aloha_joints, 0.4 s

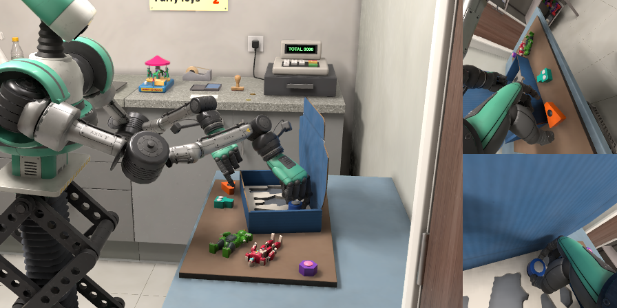R joints 68 2 -60 55 15 -85 86, 661 -26 56, 8 9 -99, 78 -63 0, 19, tips 15 23 124, 15 70 125, 6 45 63, -10 42 56, -22 42 51. L joints 24 34 -23 118 49 -80 -46, 474 133 65, 34 16 -92, -24 97 8, 50, tips 15 -2 124, 15 -91 125, 6 -44 74, -10 -40 66, -21 -39 59. Torso joints 276. Camera 561 -1397 654, -5 95 -32, 100 5 0
[0.427, 0.586, -0.398, 2.056, 0.856, -1.388, -0.799, 0.52, 0.015, -0.002, 0.124, 0.015, -0.091, 0.125, 0.006, -0.044, 0.074, -0.010, -0.040, 0.066, -0.021, -0.039, 0.059, 1.188, 0.028, -1.050, 0.962, 0.265, -1.476, 1.494, 0.20, 0.015, 0.023, 0.124, 0.015, 0.070, 0.125, 0.006, 0.045, 0.063, -0.010, 0.042, 0.056, -0.022, 0.042, 0.051, 0.276]

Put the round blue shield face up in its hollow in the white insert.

[0.426, 0.586, -0.398, 2.056, 0.856, -1.388, -0.799, 0.52, 0.015, -0.002, 0.124, 0.015, -0.091, 0.125, 0.006, -0.044, 0.074, -0.010, -0.040, 0.066, -0.020, -0.039, 0.059, 1.181, 0.024, -1.052, 0.949, 0.259, -1.461, 1.498, 0.05, 0.016, 0.042, 0.119, 0.018, 0.051, 0.120, 0.006, 0.045, 0.063, -0.010, 0.043, 0.056, -0.021, 0.042, 0.051, 0.276]
